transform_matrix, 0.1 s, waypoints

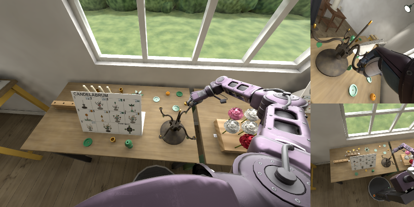R 447 -301 201, 2 23 -97, -1 97 23, 2, tips 13 33 104, 20 46 106, 5 48 104, -8 37 47, -18 35 43. Base. Camera 122 -17 762, 56 -11 -82, -19 -98 0
matrix: -1.000 -0.014 0.025 0.447 -0.008 0.974 0.226 -0.301 -0.027 0.226 -0.974 0.201; gripper: 0.002; thumb: 0.013 0.033 0.104; index: 0.020 0.046 0.106; middle: 0.005 0.048 0.104; ring: -0.008 0.037 0.047; little: -0.018 0.035 0.043
base: 0.000 0.000 0.000

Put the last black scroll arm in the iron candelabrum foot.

matrix: -1.000 -0.011 0.023 0.447 -0.005 0.974 0.226 -0.300 -0.025 0.226 -0.974 0.201; gripper: 0.001; thumb: 0.013 0.045 0.100; index: 0.019 0.040 0.103; middle: 0.005 0.041 0.101; ring: -0.008 0.036 0.047; little: -0.018 0.034 0.043
